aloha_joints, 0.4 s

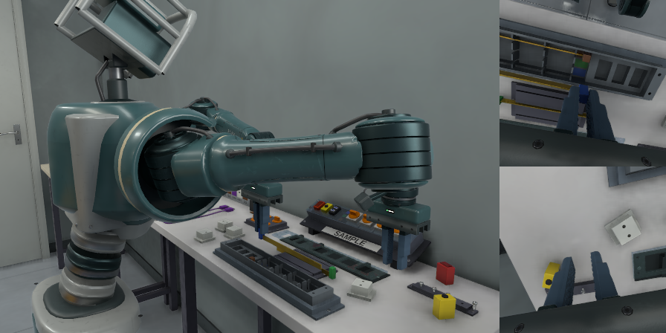R joints 108 64 -115 102 -84 80 -146, 450 -345 956, 0 0 -100, -2 100 0, 22. L joints 100 9 -101 106 -84 78 -85, 350 -35 958, 1 1 -100, 0 100 1, 11. Torso joints 401. Base. Camera -203 -780 1288, 56 81 -18, 82 -57 -1
[1.744, 0.155, -1.770, 1.850, -1.461, 1.370, -1.476, 0.10, 1.878, 1.117, -2.002, 1.773, -1.473, 1.396, -2.544, 0.20, 0.401, 0.000, 0.000, 0.000]

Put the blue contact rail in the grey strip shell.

[1.724, 0.153, -1.786, 1.845, -1.486, 1.349, -1.471, 0.00, 1.878, 1.117, -2.002, 1.772, -1.473, 1.396, -2.544, 0.20, 0.401, 0.000, 0.000, 0.000]
